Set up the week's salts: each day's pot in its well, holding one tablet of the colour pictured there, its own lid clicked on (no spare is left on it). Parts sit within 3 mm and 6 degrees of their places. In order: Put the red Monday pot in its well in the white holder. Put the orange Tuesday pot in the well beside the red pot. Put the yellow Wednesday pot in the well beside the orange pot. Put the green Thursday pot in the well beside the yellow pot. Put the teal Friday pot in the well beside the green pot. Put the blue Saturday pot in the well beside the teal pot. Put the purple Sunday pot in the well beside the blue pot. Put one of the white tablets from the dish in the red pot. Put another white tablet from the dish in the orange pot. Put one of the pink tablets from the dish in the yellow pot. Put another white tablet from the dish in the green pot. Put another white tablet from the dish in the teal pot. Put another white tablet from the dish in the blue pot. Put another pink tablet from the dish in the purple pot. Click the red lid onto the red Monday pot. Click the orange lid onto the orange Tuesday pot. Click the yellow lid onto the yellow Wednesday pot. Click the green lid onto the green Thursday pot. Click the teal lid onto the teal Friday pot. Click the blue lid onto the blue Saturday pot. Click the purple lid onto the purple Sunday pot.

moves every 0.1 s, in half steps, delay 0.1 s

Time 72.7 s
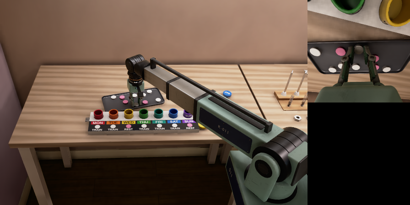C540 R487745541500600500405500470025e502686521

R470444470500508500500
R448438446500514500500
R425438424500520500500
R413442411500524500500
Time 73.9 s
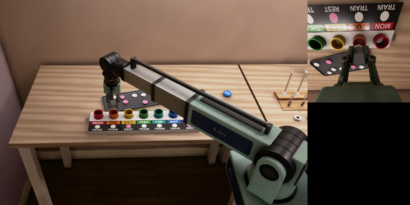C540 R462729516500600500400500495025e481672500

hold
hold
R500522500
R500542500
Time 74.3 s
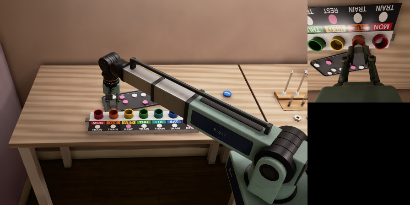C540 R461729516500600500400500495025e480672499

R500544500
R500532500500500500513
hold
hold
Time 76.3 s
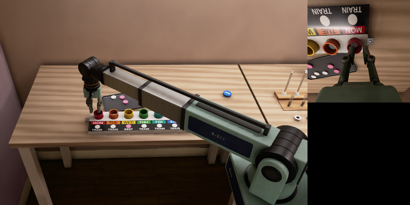C540 R440735515500600500400500495022e461676499

R498546499
R500534500
R499522502
R497510503
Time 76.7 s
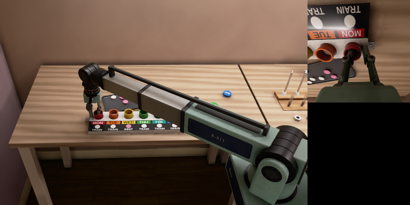C540 R440741515500600500400500495022e460682499

R496504505
hold
hold
hold
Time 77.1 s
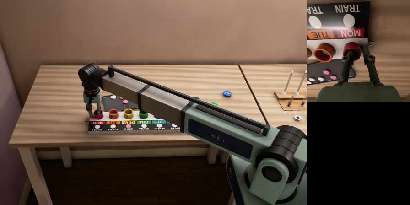C540 R440741515500600500400500495022e459683500

hold
R500466500
R503434500
R518422500
R538438501
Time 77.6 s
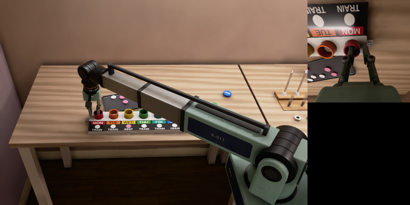C540 R440736515500600500400500495022e459680500

R567468504
R590492508
R590510508
R576524506
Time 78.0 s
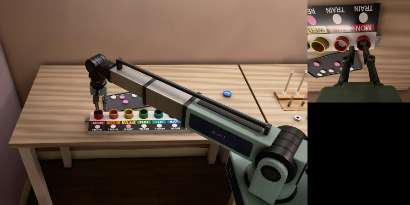C540 R450731516500600500400500495022e467673500

R546538504
R523546501
R510550501
R504546501
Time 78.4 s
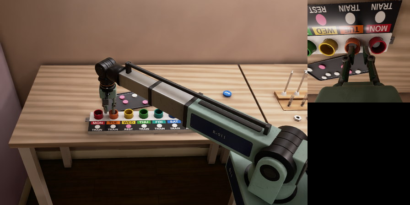C540 R457736516500600500400500495022e476677500

R502536501
R500524500
R498512496
R495504493
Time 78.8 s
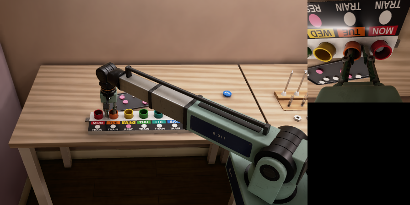C540 R458741516500600500400500495022e476683500

hold
R495504493
hold
hold
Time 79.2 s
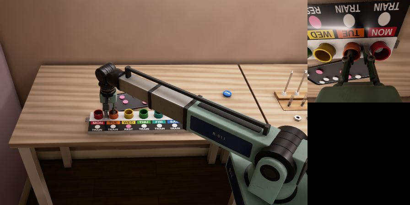C540 R457741516500600500400500495022e476683499

hold
hold
R500466500
R502434504499500502516
R508424515
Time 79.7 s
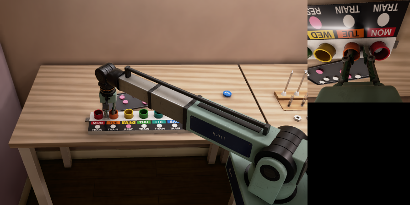C540 R457740516500600500400500495022e476682499

R517442530
R529472553
R541494576
R549508594
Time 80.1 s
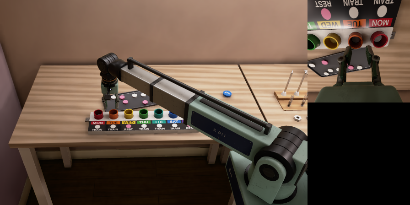C540 R460731520500600500400500495038e478674502

R556516604
R558522606
R554526600
R546530583
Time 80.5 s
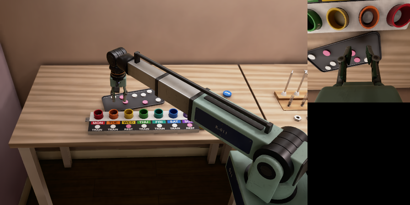C540 R468733536500600500400500495038e484675516

R534530559
R520522535
hold
hold
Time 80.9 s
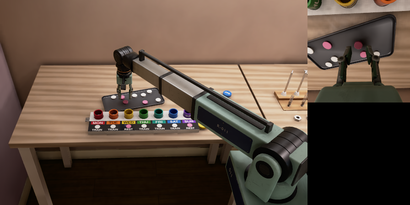C540 R473738545500600500400500495038e489679526

hold
hold
R498526499
R498548499
R498552499
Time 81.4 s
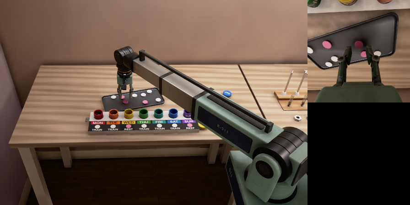C540 R474738546500600500400500495038e490680526

R500538500
hold
R500508500
hold
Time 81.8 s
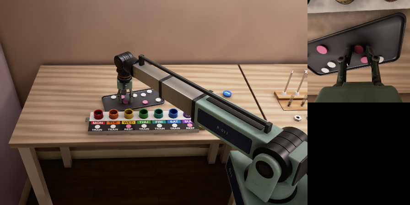C540 R473745546500600500400500495038e489686526

R500502500500500500478
hold
hold
hold
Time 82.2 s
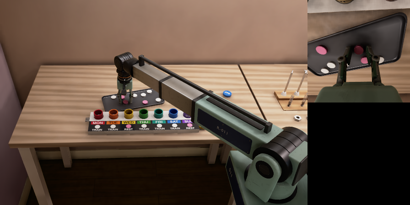C540 R473745546500600500400500495038e489686526

hold
R500500500
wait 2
R501484496
R503468487
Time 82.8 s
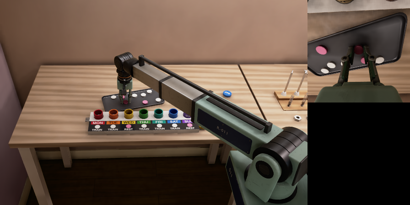C540 R473745546500600500400500495025e489686526

R507450464
R510438441
R515434416
R521436400
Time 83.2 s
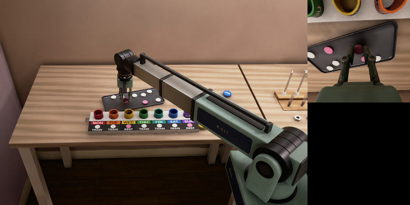C540 R474738540500600500400500495025e490681522

R522444393
R522454393
R519472409
R514488431
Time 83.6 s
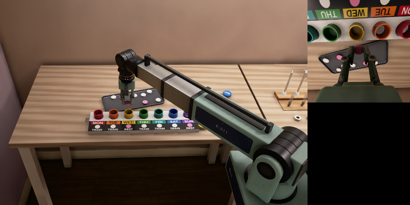C540 R478730524500600500400500495025e494673507

R508498457
hold
hold
hold
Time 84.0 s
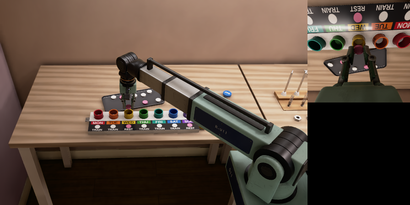C540 R479729517500600500400500495025e497672499

hold
R500522500
R500540500
R500544500
R500532500500500500513
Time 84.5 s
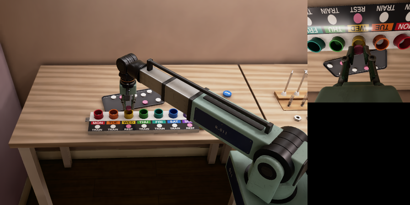C540 R479731517500600500400500495025e497674499

hold
hold
R500502500
hold
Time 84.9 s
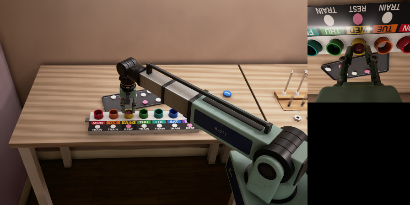C540 R479735517500600500400500495038e497677499

hold
hold
R504490511
R509482526500502500500
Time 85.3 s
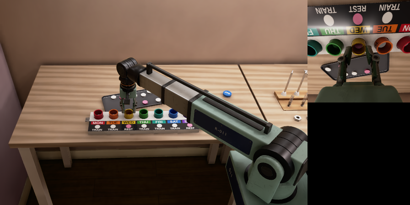C540 R479735517500600500400500495038e497677499

R520482554500512500500
R531490581500526500500
R541500604500536500500
R546506619500540500500
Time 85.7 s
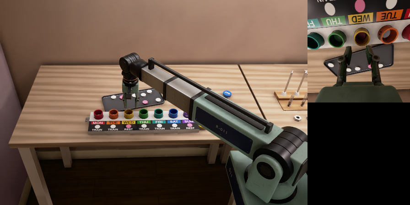C540 R482733525500600500400500503038e498675505

R548508626501542498500
R550510628501542498500
R548512624501544498500
R544516615500544500500
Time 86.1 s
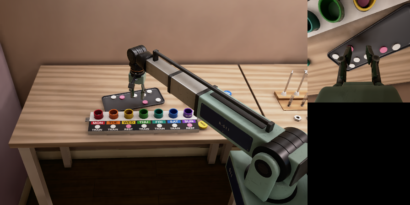C540 R489734544500600500403500525038e503676522

R535520595500544500500
R526522571500540500500
R517518543500530500500
hold
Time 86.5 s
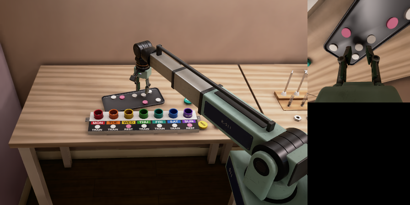C540 R495737559500600499411500546038e508679537

hold
hold
hold
hold
R500526500501506498500
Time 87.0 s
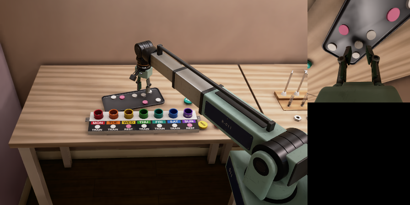C540 R496738560500600500414500551038e509680539

R502546501500510500500
R502552501500510500500
R502538501
hold
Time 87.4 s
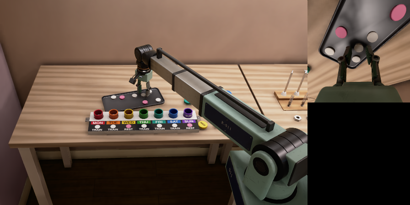C540 R496744560500600500416500554038e509684539

R500508500
hold
R500502500500500500478
hold
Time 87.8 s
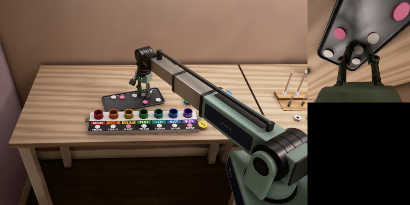C540 R496745560500600500416500555038e509686539

R500500500
hold
hold
hold
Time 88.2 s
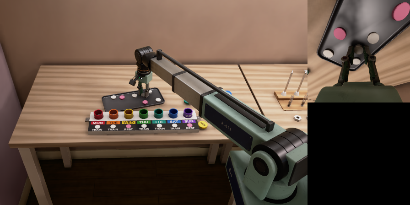C540 R496745560500600500416500555025e509686539

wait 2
R499484494
R499466486500498500500
R499450460500486500500
R502442432500472500500
R503444403500462500500
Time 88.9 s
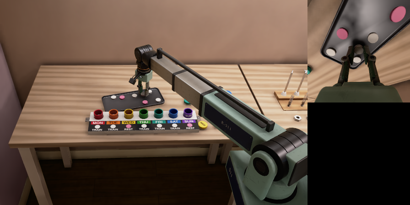C540 R496742559500600500415500553025e509683538

R504450383500456500500
R503456375500454500500
R501458371500454500500
R501462371500454500500
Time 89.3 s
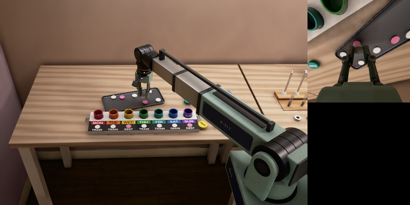C540 R496734543500600500406500534025e510676522

R500470378500454500500
R502484398500454500500
R502496423500456500500
R503502453500466500500
